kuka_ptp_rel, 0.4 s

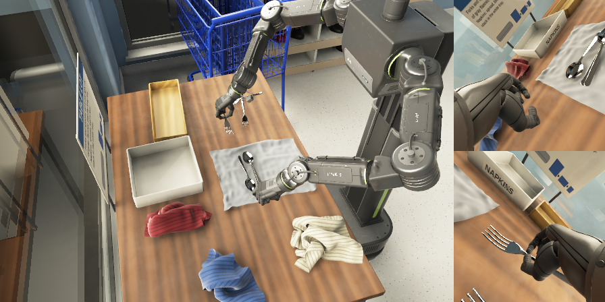R joints 65 48 -99 96 30 -47 74, 550 -213 848, 0 0 -100, 100 3 0, 0, tips 15 30 91, 16 44 92, 6 38 54, -8 36 48, -18 34 44. L joints 79 62 -109 103 48 -32 46, 525 264 902, 0 0 -100, -94 33 0, 10, tips 14 -24 91, 15 -55 92, 5 -37 62, -8 -34 55, -17 -33 49. Torso joints 796. Base. Camera 789 919 1906, -14 -66 -74, -97 24 -3

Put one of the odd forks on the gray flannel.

R: PTP_REL {A1 0.01, A2 -0.29, A3 0.28, A4 0.32, A5 0.24, A6 -0.34, A7 0.23}
L: GRIP(9.2)
